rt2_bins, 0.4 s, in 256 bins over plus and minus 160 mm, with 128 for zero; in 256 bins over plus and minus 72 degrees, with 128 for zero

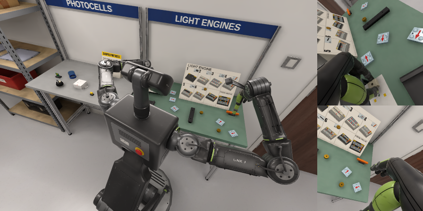R 374 -339 347, 0 1 -100, 100 0 0, 96, tips 15 -12 123, 21 106 124, 4 106 125, -13 107 122, -28 104 102. L 518 229 100, -2 4 -100, -27 96 4, 4, tips 16 -34 124, 16 -60 125, 7 -45 63, -10 -43 56, -22 -42 51. Base. Camera -316 -264 870, 62 34 -70, 53 -85 5

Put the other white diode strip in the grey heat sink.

0 128 128 128 128 128 128 0 128 128 128 128 128 128 128 128 128 128 128 128 128 128 128 190 158 130 130 129 129 255 128 128 128 128 128 128 128 128 128 128 128 128 128 128 128 128 128 128
